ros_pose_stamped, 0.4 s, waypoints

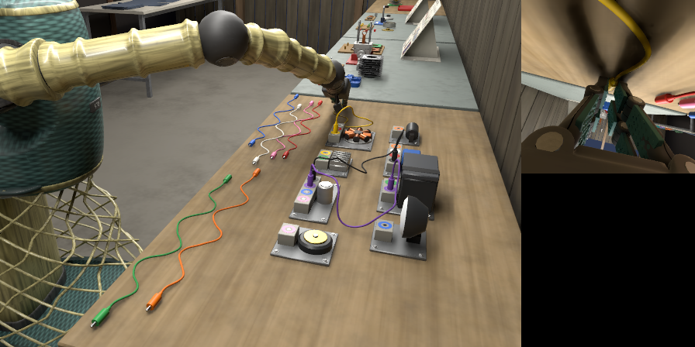R 891 424 31, 24 79 -57, -96 30 0, 12. Base. Camera 755 -1140 501, -8 89 -44, 100 10 0
pose: {position: {x: 0.8909, y: 0.4243, z: 0.0307}, orientation: {x: -0.526, y: 0.713, z: 0.276, w: 0.374}}
gripper: {position: 0.0116}
base: {forward: 0.0000, left: 0.0000, turn_left: 0.000}

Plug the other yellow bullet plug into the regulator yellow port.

pose: {position: {x: 0.8893, y: 0.4152, z: 0.0633}, orientation: {x: -0.530, y: 0.711, z: 0.277, w: 0.369}}
gripper: {position: 0.0000}
base: {forward: -0.0001, left: 0.0000, turn_left: 0.001}
